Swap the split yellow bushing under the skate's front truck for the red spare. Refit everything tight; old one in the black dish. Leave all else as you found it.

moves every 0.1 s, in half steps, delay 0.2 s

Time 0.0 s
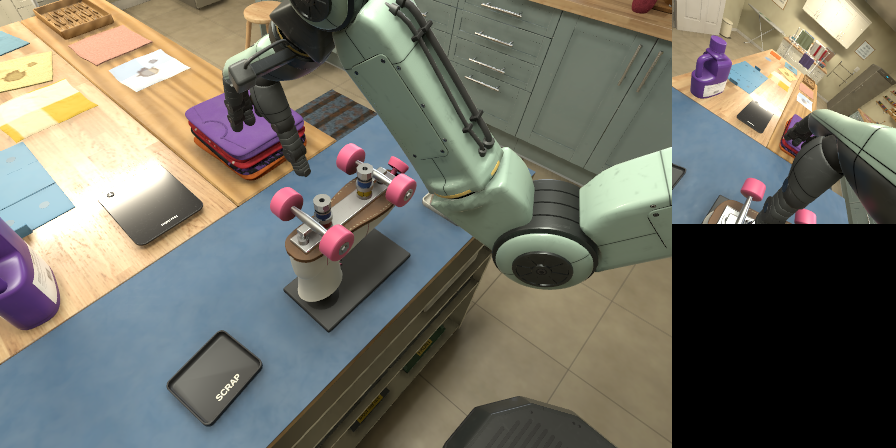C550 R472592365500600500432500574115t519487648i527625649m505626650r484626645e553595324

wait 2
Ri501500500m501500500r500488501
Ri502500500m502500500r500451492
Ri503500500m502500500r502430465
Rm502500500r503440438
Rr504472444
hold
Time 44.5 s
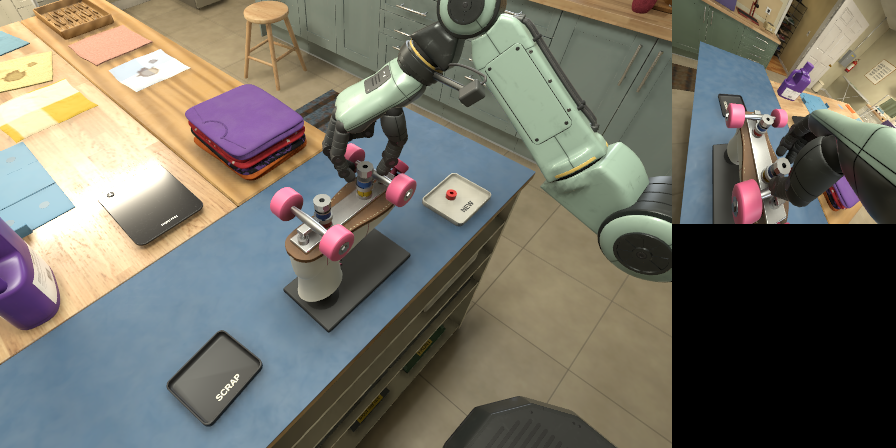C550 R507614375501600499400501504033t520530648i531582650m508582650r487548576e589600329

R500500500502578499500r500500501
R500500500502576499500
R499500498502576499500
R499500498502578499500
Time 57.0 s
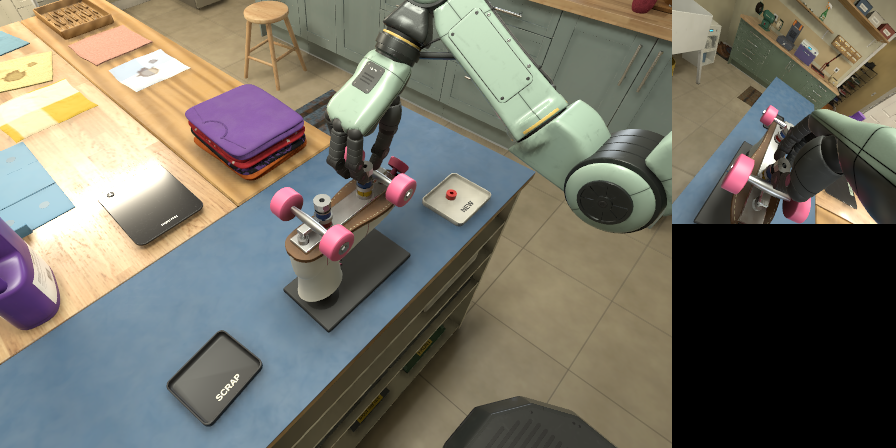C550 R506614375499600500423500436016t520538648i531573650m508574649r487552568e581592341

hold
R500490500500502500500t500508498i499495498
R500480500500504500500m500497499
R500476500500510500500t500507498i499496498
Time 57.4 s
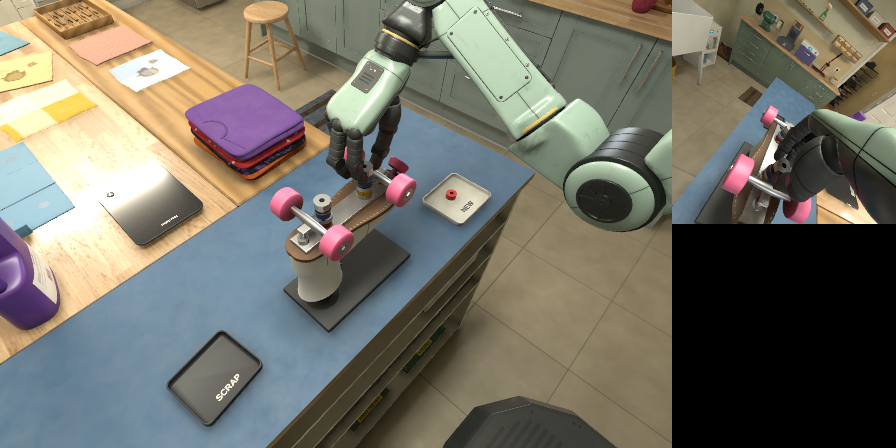C550 R506614375500600500423500436017t520537648i531573650m508574649r487552568e580591341

R500478500500516500500
R502480499500516500500
R502482499500512500500
R500490500500508500500
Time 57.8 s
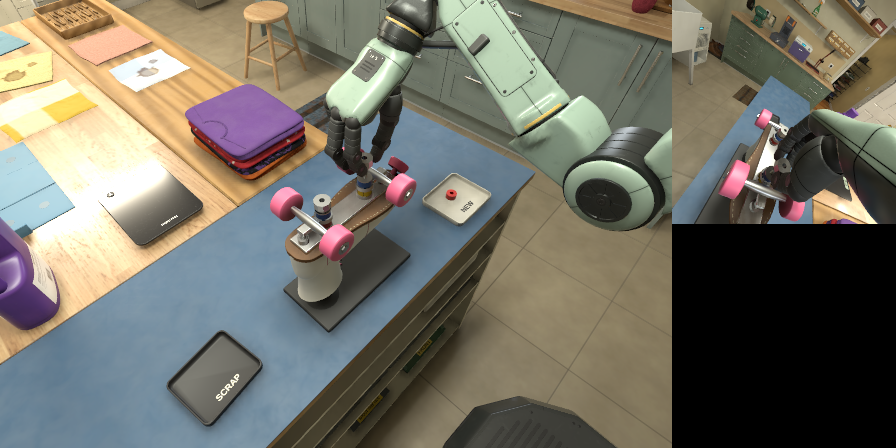C550 R506608375500600500418500443017t520537648i531573649m508574649r487552568e581592341

hold
hold
hold
hold
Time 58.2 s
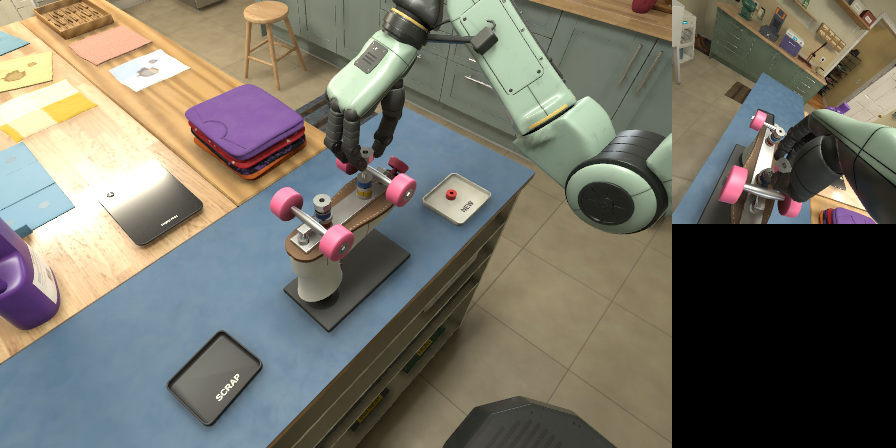C550 R506607375500600500415500447017t520537648i531573649m508574649r487552568e581592341

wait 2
R512500514500506500500
R523500530500514500500
R537498547500522500500
R550498563500528500500
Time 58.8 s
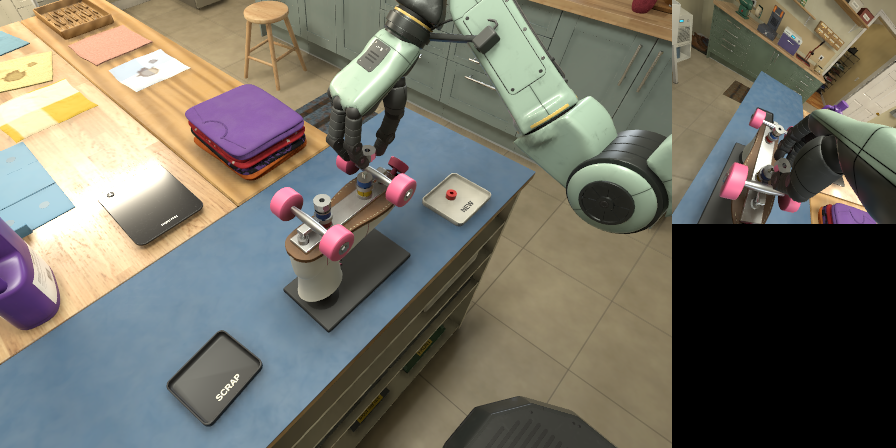C550 R509607378500600500412500452017t520537648i531573649m508574649r487552568e582592342

R559498571500534500500
R562500574502536499500
R561498576502536499500
R559500576502536499500t501509498i498495499m500496498
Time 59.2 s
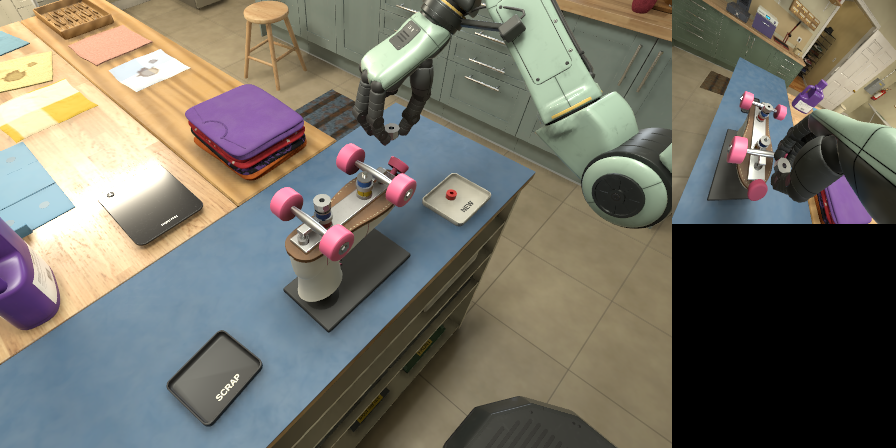C550 R521606393500600500403500475017t520537648i531573649m508574649r487552568e590594345

R555508572502536499500t501510498i498494499
R547520560500536500500t501511497
R528552534500536500500i499494498
R509584511502536499500
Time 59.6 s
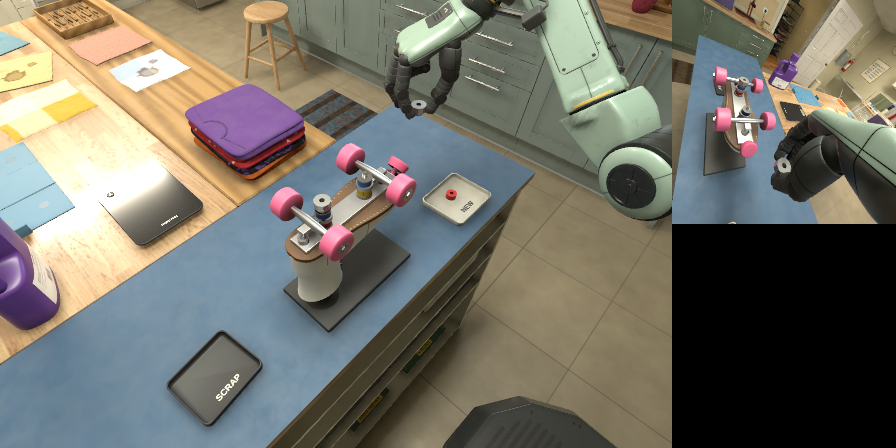C550 R532607407500600499400500499017t520537648i530573650m508574649r487552568e595594347

R499598498503534497500
R496602495503532500500
R497604497503526500500
R500604497503520500500
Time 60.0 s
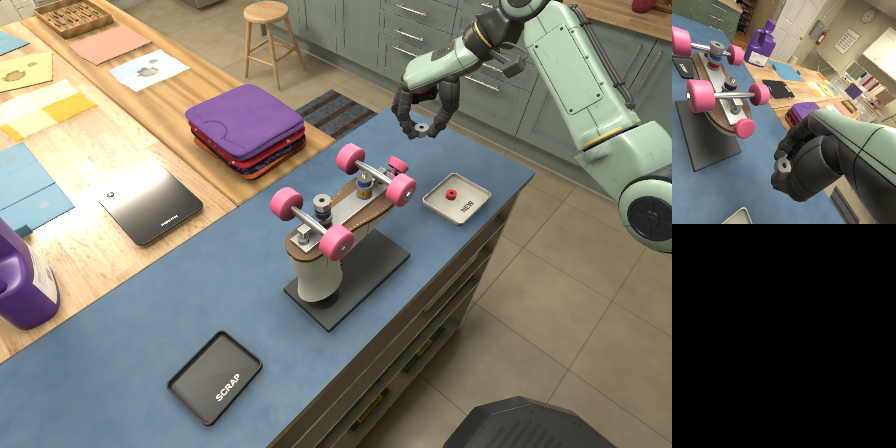C550 R535625410500600499404501526016t520538648i531573650m508574649r487552568e600599338

R499606498501514502500
R497606497500508500500
R497606497
R497604497503500500500
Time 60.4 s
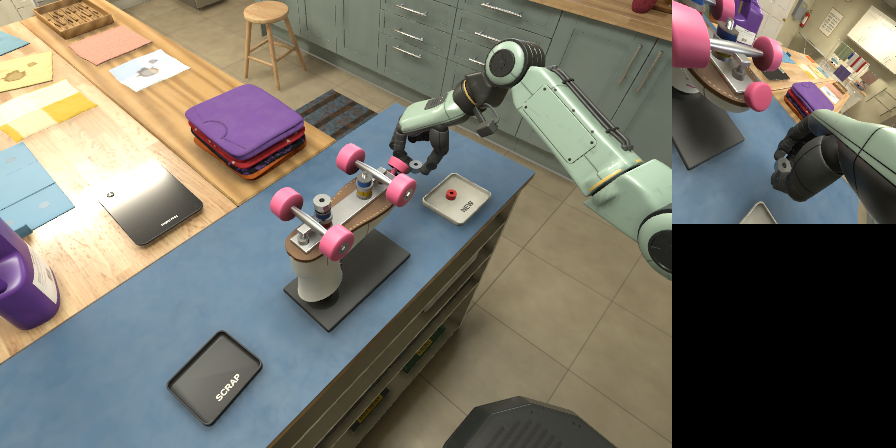C550 R535649411500600499408500540016t520538648i531573650m508574649r487552568e604603329

R499592496
R499572496
R497548497
R497528497t501507498i499495498
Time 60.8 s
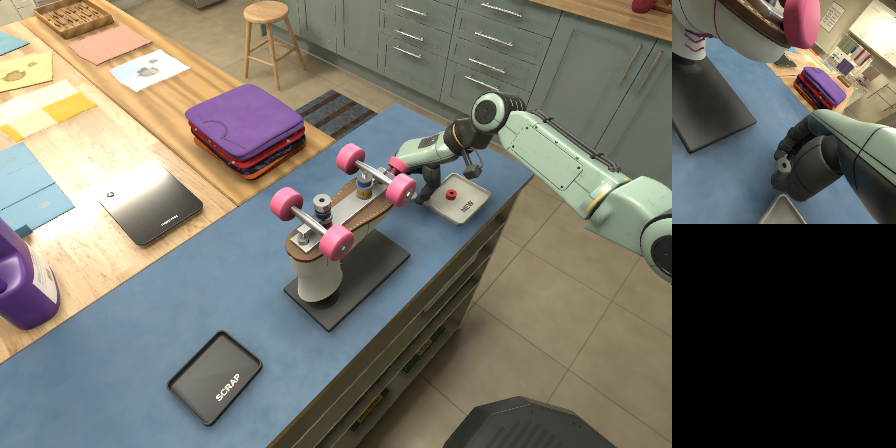C550 R535671410500600500409500541016t520538648i531573650m508574649r487552568e605604328

R499514498t500503500i500498500m500499500
Rt500499500i500501500m500501500
hold
Ri500501500m500501500
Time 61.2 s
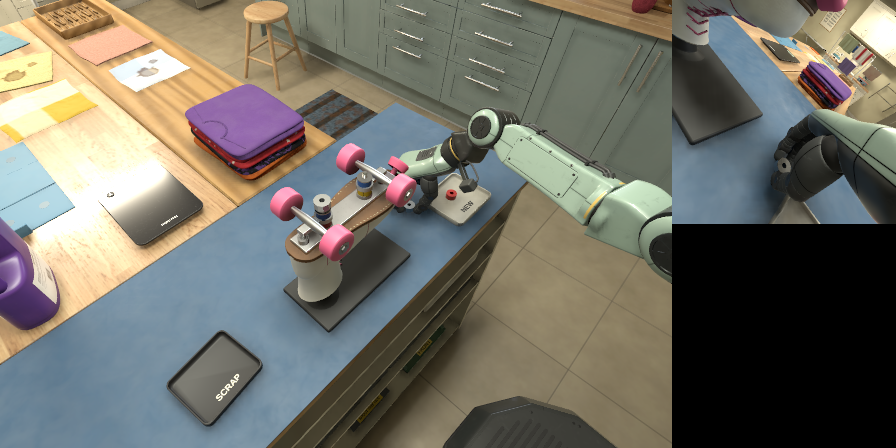C550 R534675410500600500408500540018t520537649i531574650m508574649r487552568e604603328

Rt500499500i500501500m500501500
Rt500497500i500503500m500503500
Rt500494500i499508500m500507500r500498503
Rr500499506
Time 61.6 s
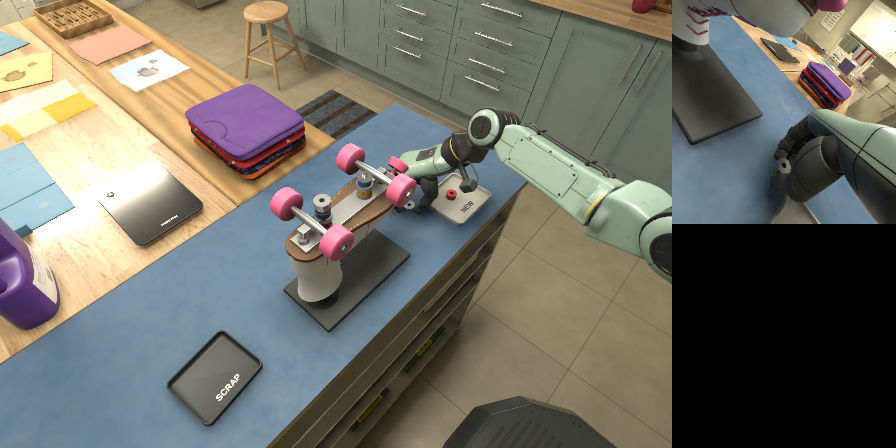C550 R534675410500600500408500540021t520536648i531575650m508576649r487552568e604604328

Rt500497500i500504500r500499506
R500498500r500499507
R500484500r500499505
R502462499t500502501i500498500m501499501r500498505
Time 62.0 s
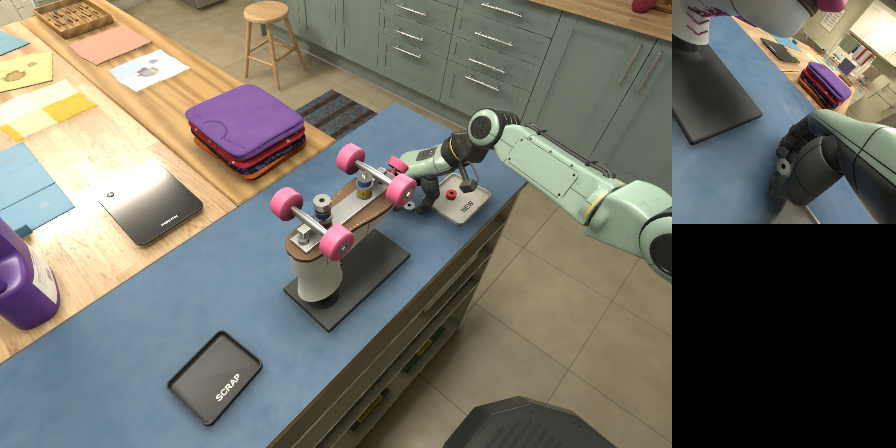C550 R534675410500600500408500540033t520530648i531582650m508582649r487550575e604604328

R500438500t500501500i500499500m501500500
R500418500t500505499i500497499m500498499r500499500
R500404500t500501500i500499500m500499500r500500501
R500398500t500505500i500498500m500498500r500500499
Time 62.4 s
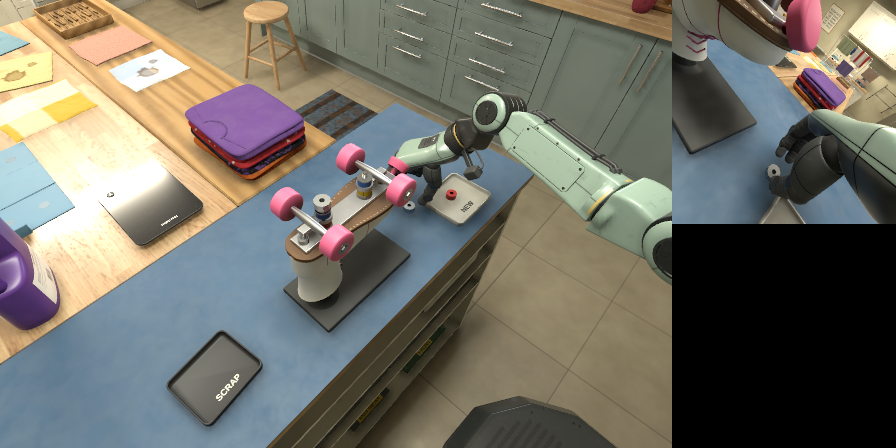C550 R534665410500600500409500540031t520532649i531581650m508582650r487548579e605604327

R498394501t500508498i499496499m500496499r500501497
R498394501t500499500i500501500m500499500r500500501
R498394501i500502501r500500502
R499396498i500502501
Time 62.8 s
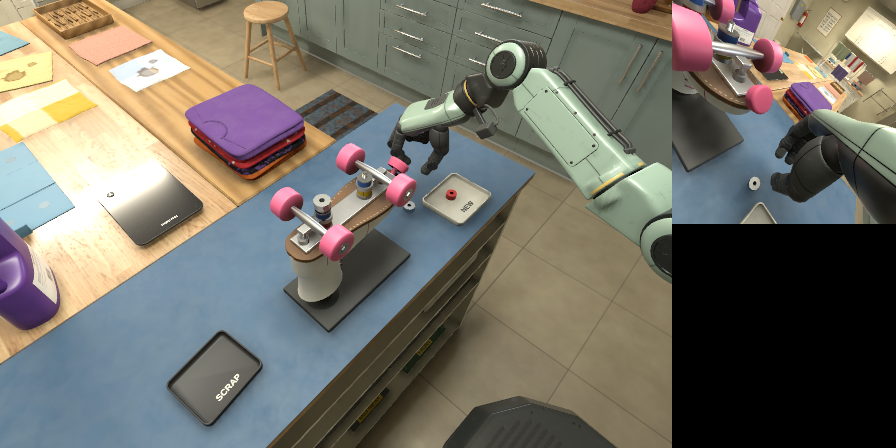C550 R535642410500600501409499540021t520538647i530577649m508579649r487549577e604604328

R492402494
R486412486
R479422475
R472432466
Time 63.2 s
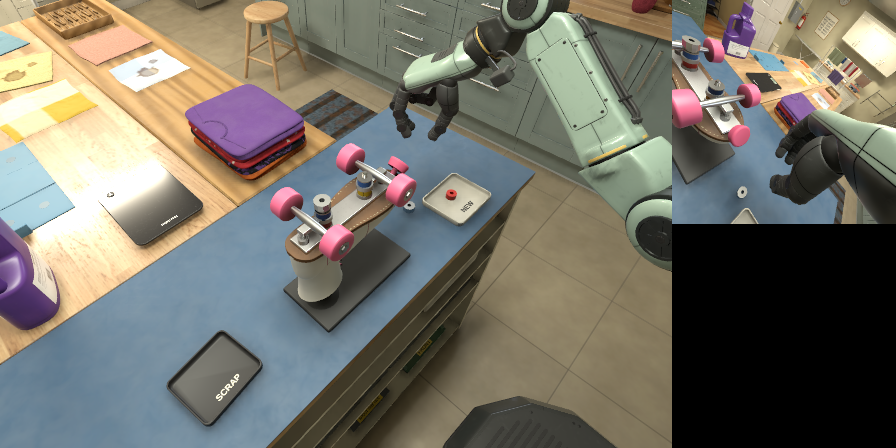C550 R533618408500600501409500540028t520533648i530580650m508580649r487549580e600601334

R463446456
R454458445
R446470433
R440478425
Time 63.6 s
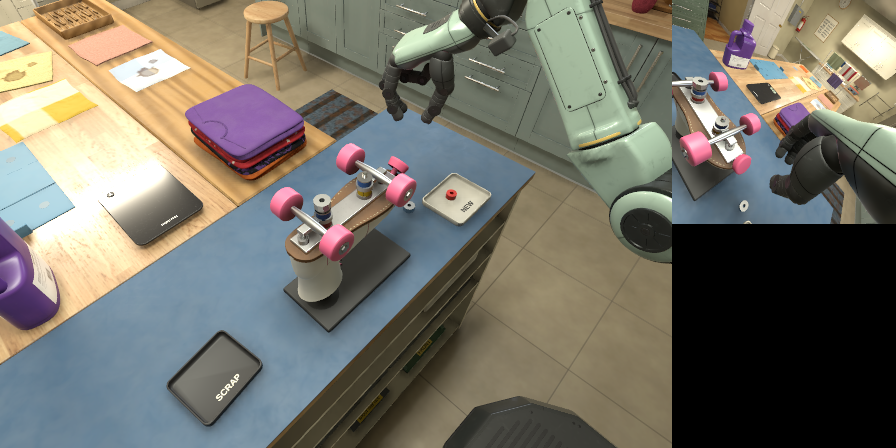C550 R525605399500600501409500540028t520533648i530580650m508580649r487549580e595599335

R436482420
R437488422
R450506437
R465526459
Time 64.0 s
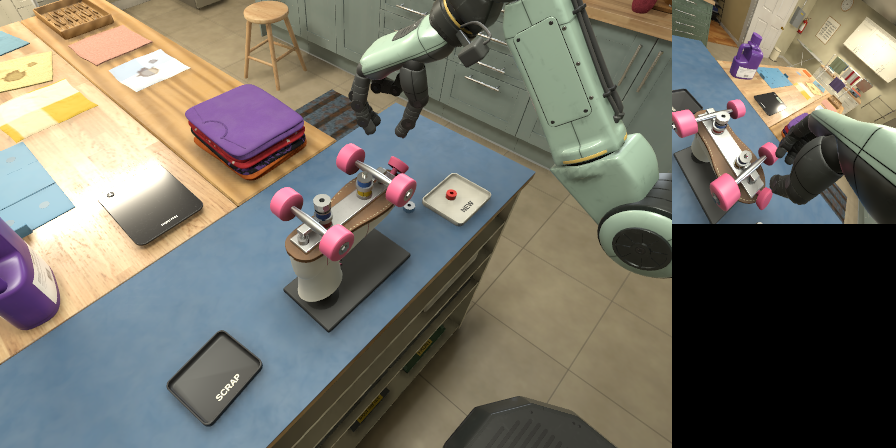C550 R511601381500600501409500540028t520533648i530580650m508580649r487549580e588599329

R483538480
R498540494
R501524502
hold
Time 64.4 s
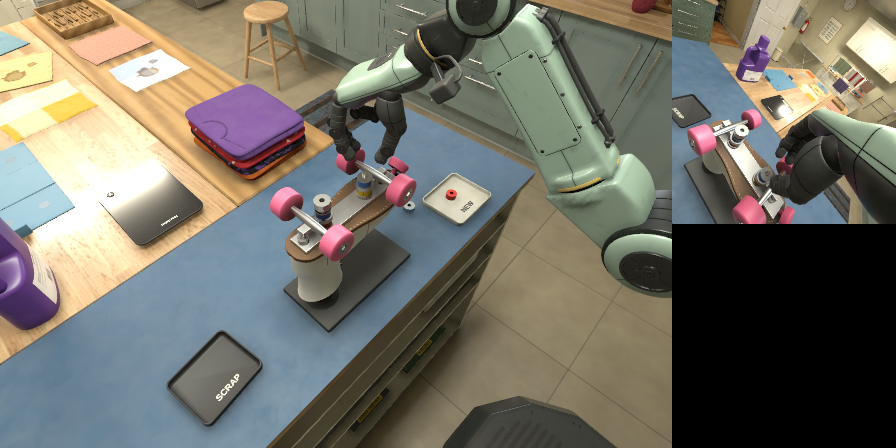C550 R507607375501600500409501540028t520533648i530580650m508580649r487549580e589601325

hold
hold
hold
hold
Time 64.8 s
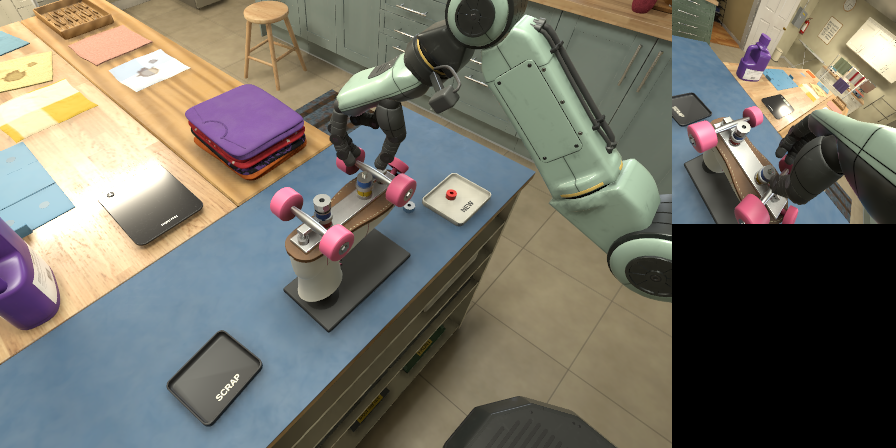C550 R507609376500600500408500540028t520533648i530580650m508580649r487549580e590601324

hold
R499516496
R496534493
R498540494
R500534497t500502500i500498500m500499500
R502522499t500505500i500494500m500496500
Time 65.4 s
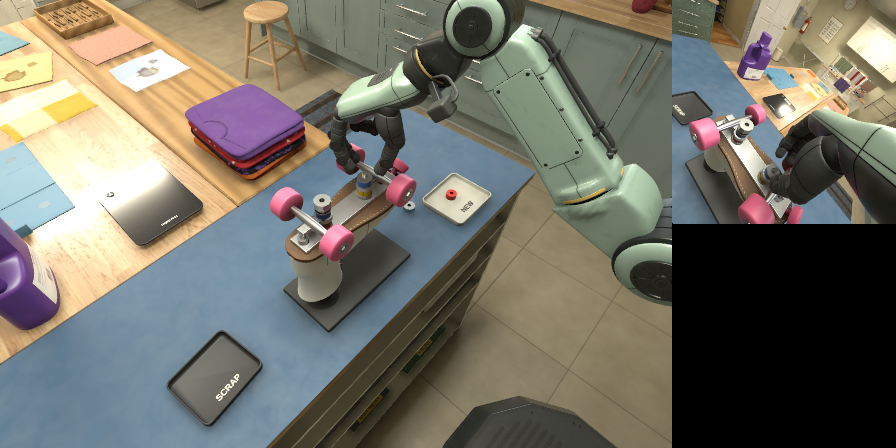C550 R506613375500600500408500540028t520533648i530580650m508580649r487549580e592602322

R500508500
Rt500504500i500494500m500496500
R500502500t500504500i500494499m500496500
Rt500499500i500499499m500496500
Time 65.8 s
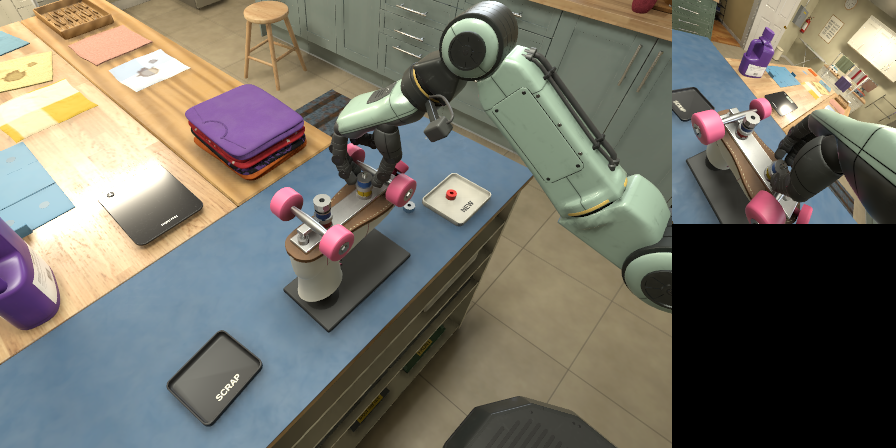C550 R506618375500600500408500540019t520537649i530574650m508576650r487549580e594603320

R500500500t500501500i500498500m500501500
Rt500505498i500497499m500499499r500500499
Rt501509498i500495499r500500496
Rt501508498m500497499
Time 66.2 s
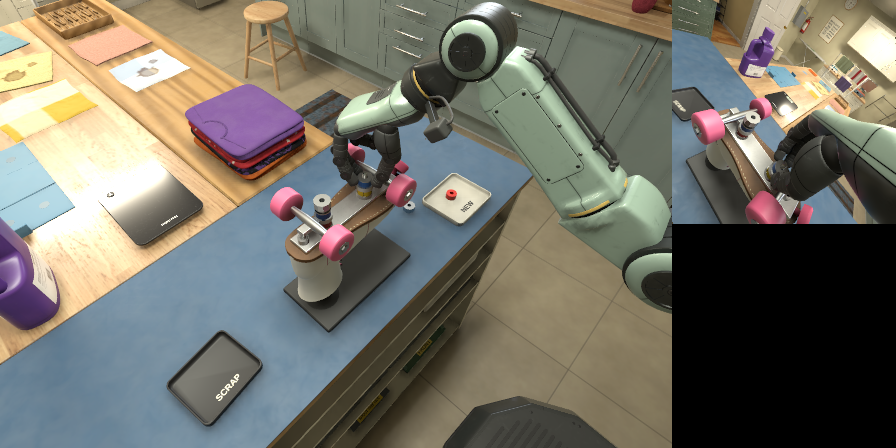C550 R506618375500600500408500540018t519536649i531572650m508575650r487549580e594603320

Ri499496499r500500496
R500496500r500500497
R500482500r500500497
R500462500t501507498m500497499r500500497
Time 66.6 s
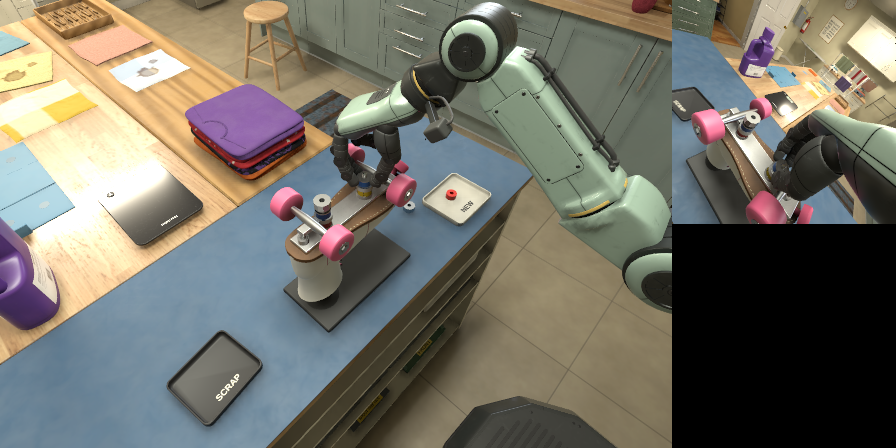C550 R506618374500600500408500540015t520538648i531572650m508574649r487549575e594603320

R500436500500504500500r500501497
R505422503500508500500r500501497
R530440514499514498500i499495499r500501497
R557470528499518498500t501508498i499494498m500496499r500501497
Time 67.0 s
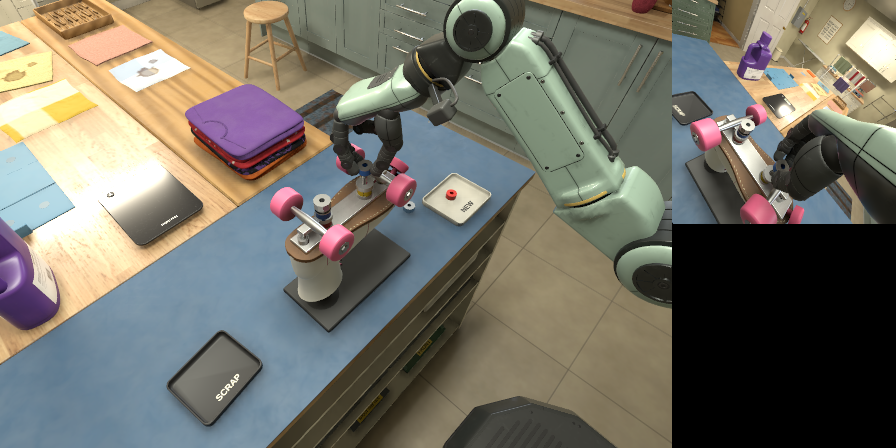C550 R506607375500600500409499542015t520539648i531572650m508574649r487549571e589601324

R578494537500520500500t501509498
R593508542500520500500r500501498
R598516543499520498500r499501499
R596518543499520498500
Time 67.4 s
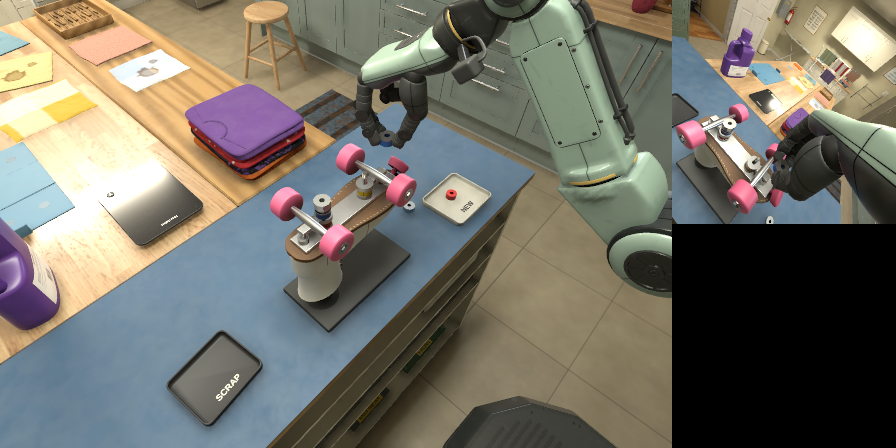C550 R517601380500600500415499553014t520539648i531571650m508574649r487550568e593602325

R587522542502520499500
R578532537502520499500
R550560523500520497500
R521588509500520497500
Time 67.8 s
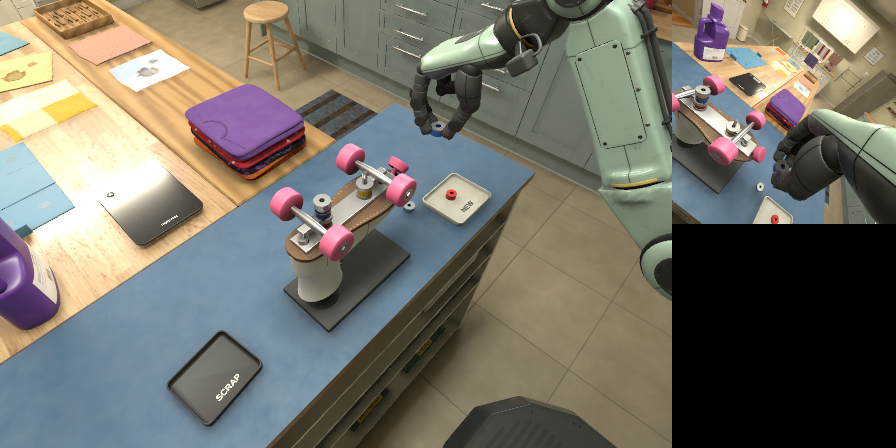C550 R538605389499600500424499565014t520539648i531571650m508573650r486551567e603605322

R503602500502518499500
R499606498502516499500
R499608498502514499500
R499608498501510502500
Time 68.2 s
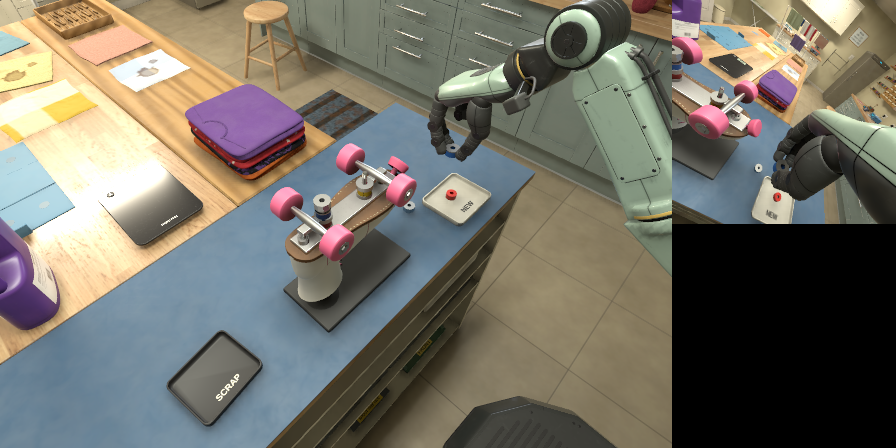C550 R545625392500600500436500577014t520539648i531571650m508573650r486551567e613608309

R500608500501506502500
R500608500
R499608498
R497604497
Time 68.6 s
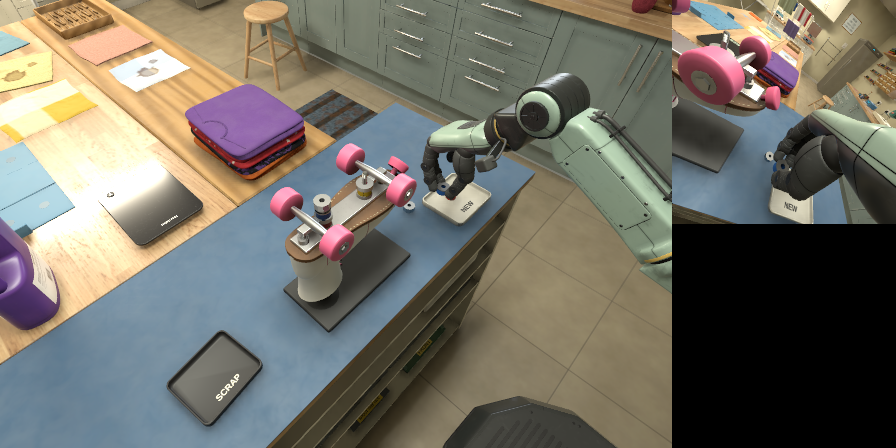C550 R545646393500600499441501581014t520539648i531571650m508573650r486551567e616608304

R499588498
R499570498
R499548498
R499528498t502507499i499496499m500497499
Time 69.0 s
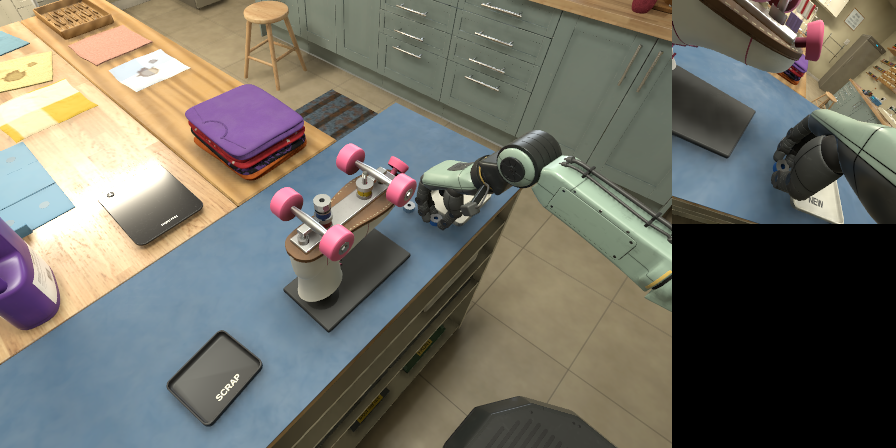C550 R545670393500600500441500581014t520539648i531571650m508573650r486551567e618608302

R500512500t501502500i500499500m500499500
R500506500t500499500i500501500m500501500
hold
Ri500501500m500501500
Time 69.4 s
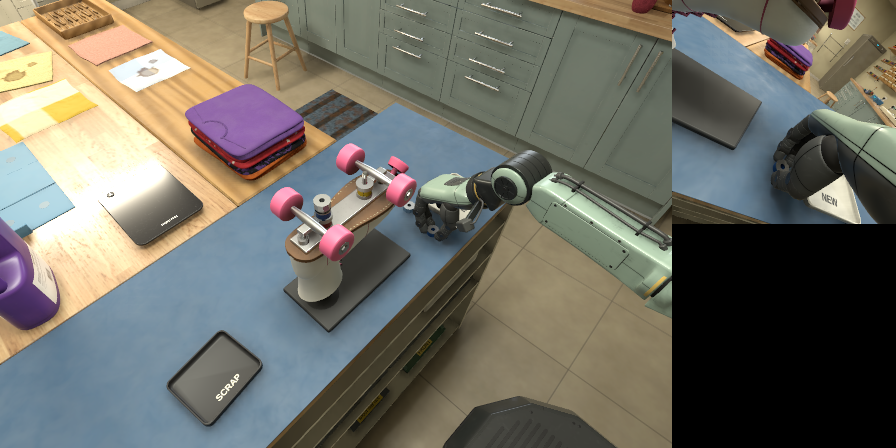C550 R545675392500600500441500581016t520538649i531572650m509574650r486551567e618608302

Rt500499500m500501500
Rt500497500i500503500m500504500
Rt500492500i500509500m500508500r500499503
Rt500491500i499511500r501497507
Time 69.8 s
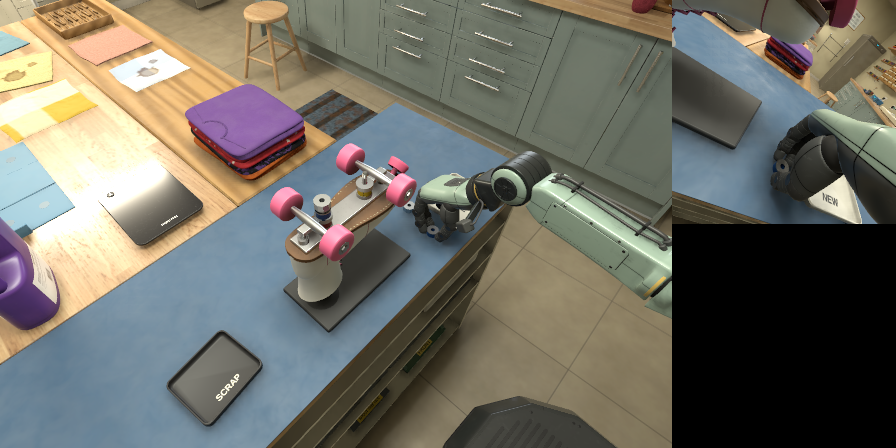C550 R545675392500600500441500581018t520537649i531573650m508575650r486551567e618608302

Rt500492500i499507500m500504500r501498509
Rt500498500i500502500r501498508
R500498500r500500505
R500486500t500502500i500499500r500500503
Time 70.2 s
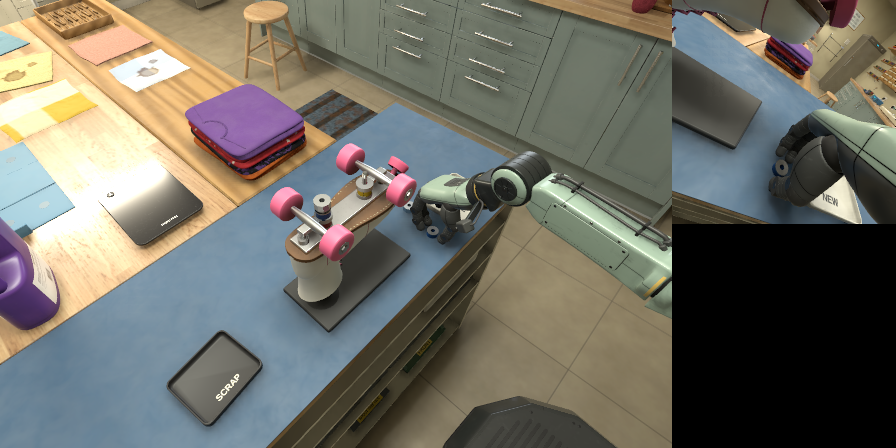C550 R545675392500600500441500581036t520528649i531583650m509583650r487549575e618608302

R500472500t500502500
R500466500r500500501
R500468500
R500480500
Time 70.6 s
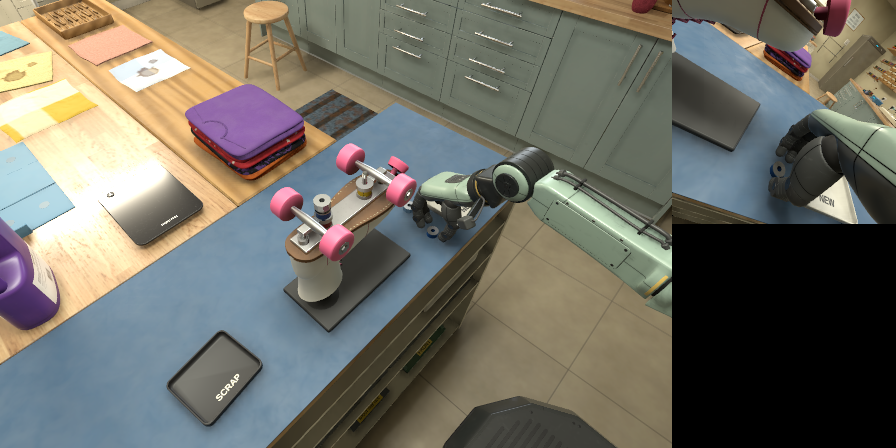C550 R545671392500600500441500581034t520529649i531582650m509583650r487548579e618608302

hold
hold
hold
Rt500499500i500502500m500499500
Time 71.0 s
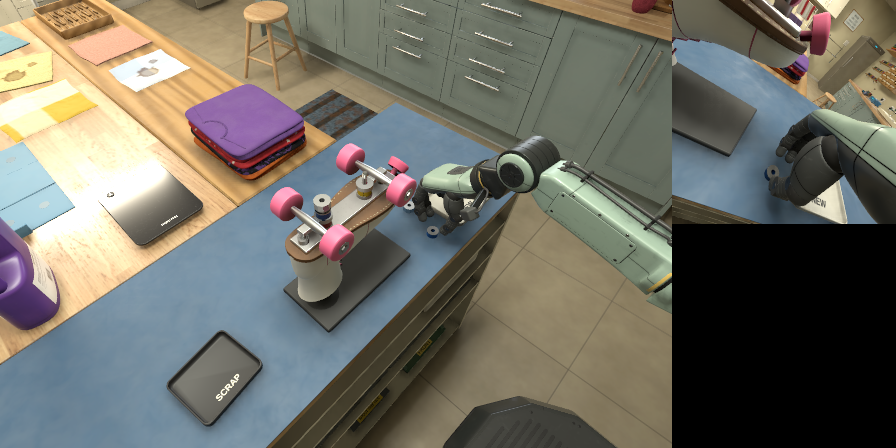C550 R545668392500600500441500581033t520530649i531582650m509583650r487548579e618608302

Rt499490502i498513502m499491496
Rt499475502i496528502m498474473
Rt500464500i494536499m499472454
Rt500467497i491529496m500484452
Rm501495468
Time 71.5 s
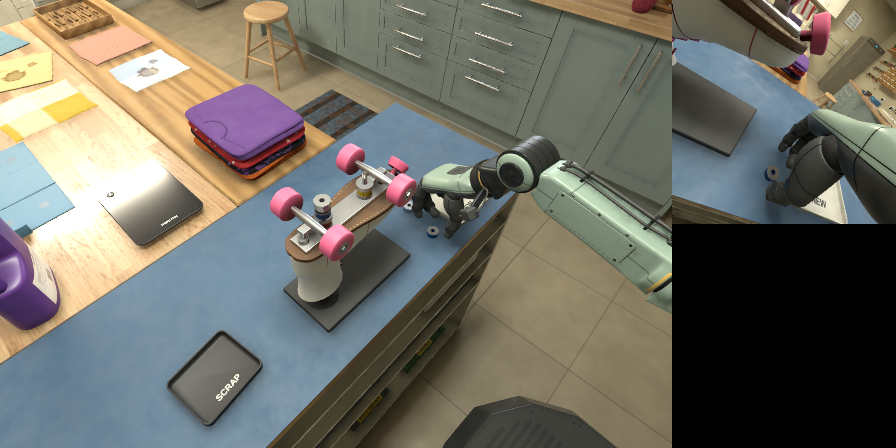C550 R545668392500600500441500581050t519514651i528603653m506563633r487548579e618608302

Rt500492498
Rm501499494
hold
R500490500500498500500t500503501i499492501
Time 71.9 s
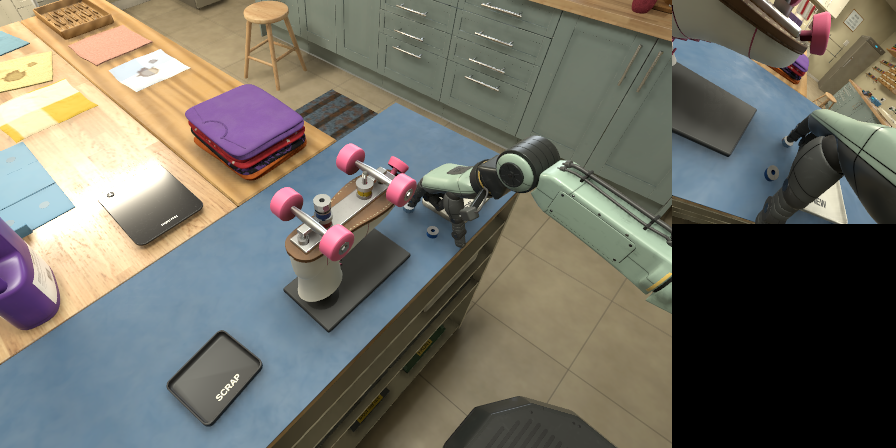C550 R545668392500600500441500581082t519487648i520625649m508552591r487548579e618608302

R500474500500494500500t500507501i499489501
R500452500500490500500t500510501i499487501
R500430500500486500500t500511500i500489500
R500412500499482498500t500510500i500490500
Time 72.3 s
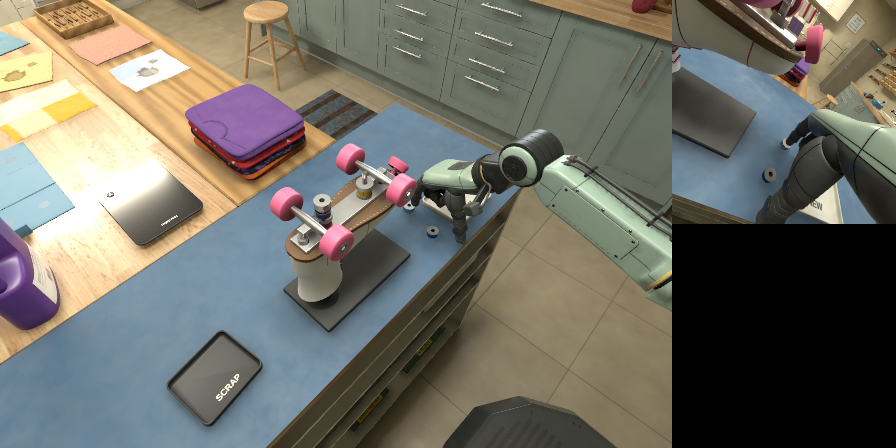C550 R545664392500600500438500579072t519492649i519615650m508552590r487548579e618608302

R500404500499478498500t500510500i500490500
R500400500500478500500t500511500i500490500
R500398500500478500500t500511500i500489500
R500398500497476500500t500511500i500489500
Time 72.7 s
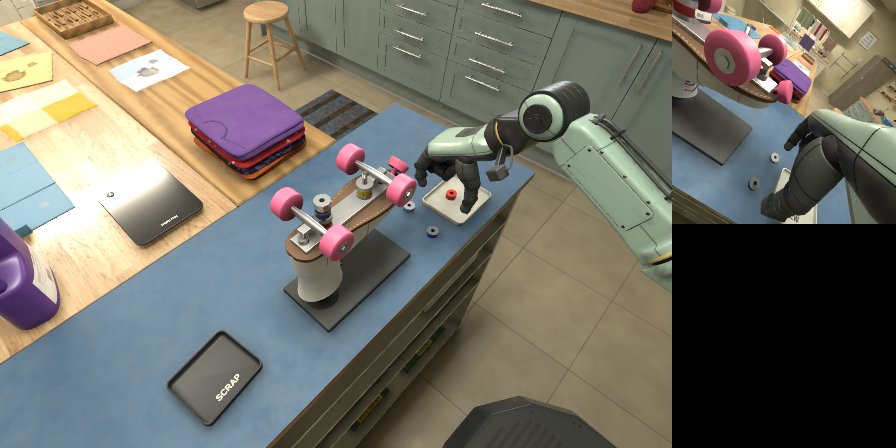C550 R545641392500600501426499568050t519507649i519600650m508552590r487548579e616608306

R498396501497476500500t500510500i500489500
R498398501499478498500t500510500i500495500
R498398501499478498500t500510500i500496500
R481414493497478500500t500501500i500496500
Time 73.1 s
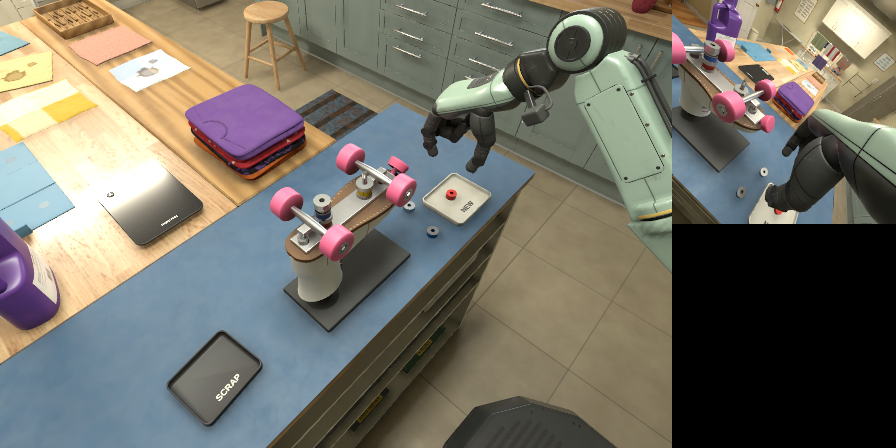C550 R545618392500600501416499554031t519520649i519588650m508552589r487548579e610607317

R451442481497478500500i500499500
R423466473499478498500t500501500i500499500
R409478466499478498500t500502500i500499500
R405482465500478500500t501506499i501494499m500500499r500500499
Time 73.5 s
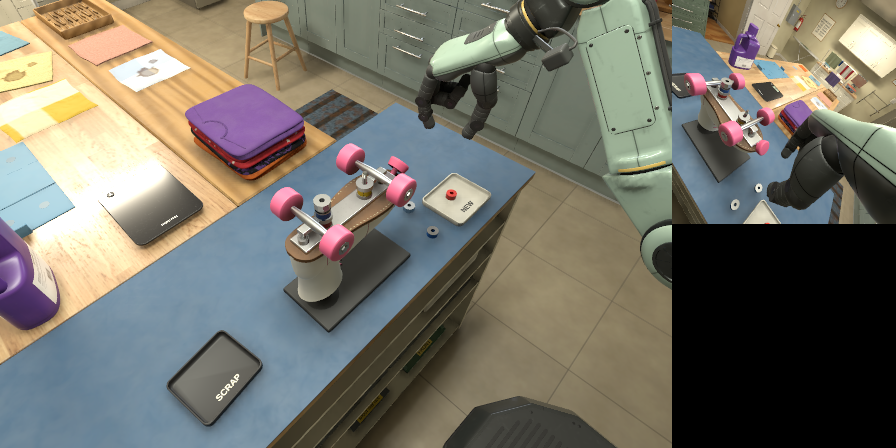C550 R538605390500600500409500541028t519522649i519586650m508552589r487548579e604604326

R405482465498478501500t500503500i500499500m499500500r500500501
R417494470498478501500i500501500
R440516478500480503500m500500501r500500501
R466532487500484503500
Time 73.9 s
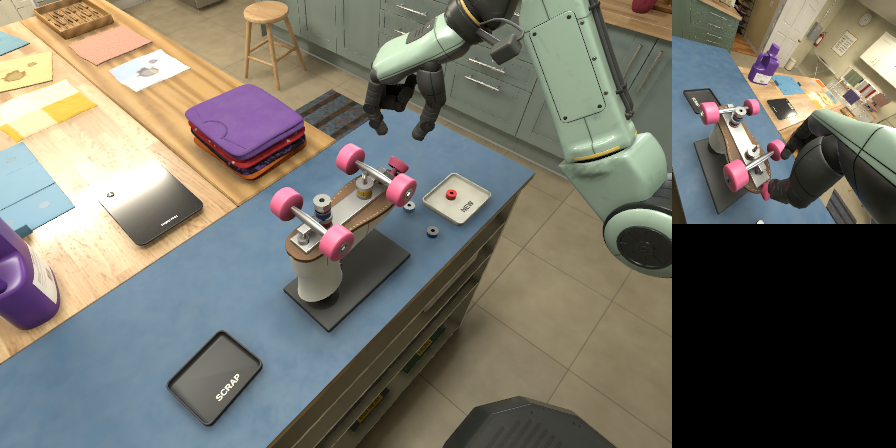C550 R517601382501600500403501524022t520527649i520583650m508552589r487548580e592600331

R488540495498488501500
R499532498498492501500
R501514502
R501502502501500502500
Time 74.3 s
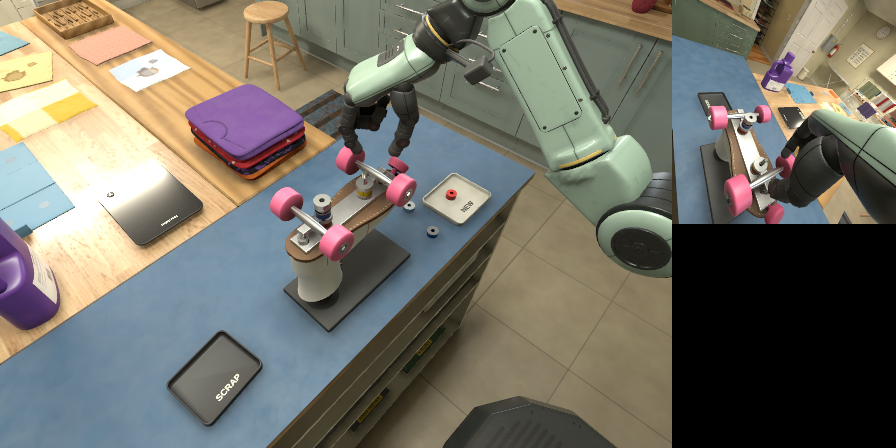C550 R510608379501600499401501512023t519527649i520585650m508552590r487548580e590600330

hold
R500500500
hold
hold
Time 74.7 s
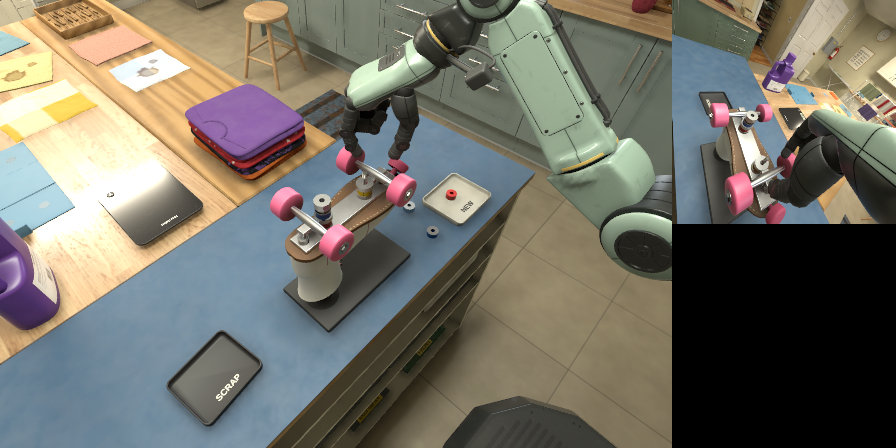C550 R510609380500600500401500512023t519527649i520585650m508552590r487548580e590600330

hold
R500514500
R500530500500498500500
R500540500
R500542500
R500538500
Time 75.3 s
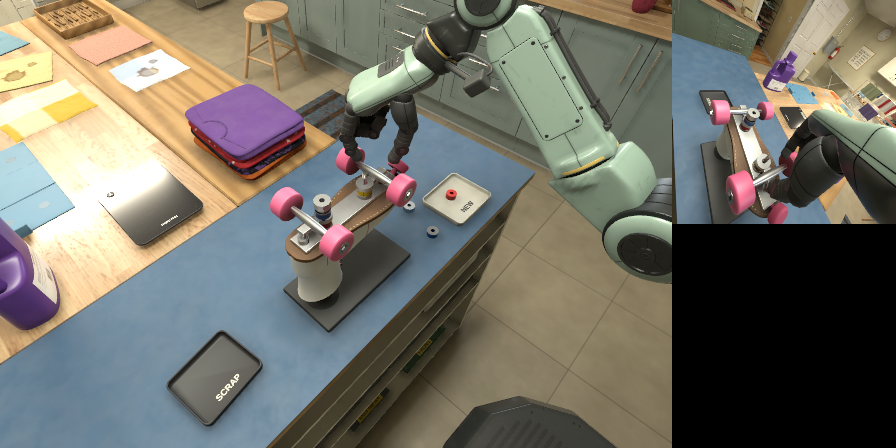C550 R510613380500600500401500511023t519527649i520585650m508552590r487548580e592601328

R500530500t500503500i500499500
R502518499t500506500i500496500
R500506500
Rt500505500i500496500
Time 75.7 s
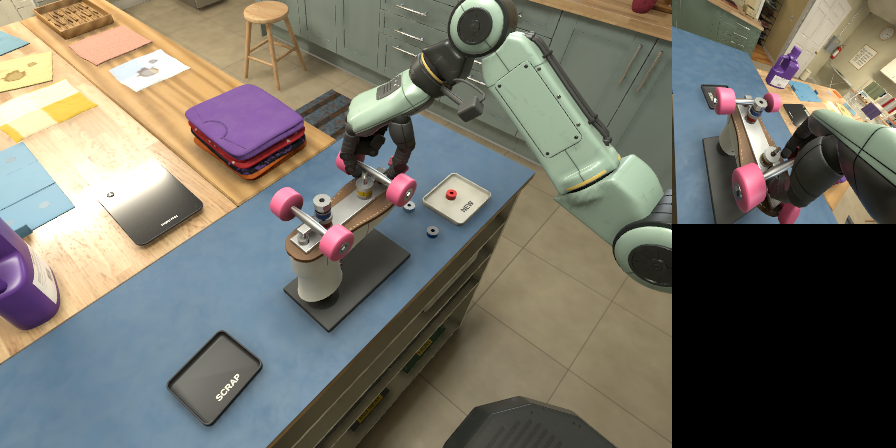C550 R510621380500600500401500511021t519528649i520585650m508552590r487548580e594602326

Rt500500499i500496500
R500500500t500499500i500496500
Ri500495500
Ri501495500
Ri501495500
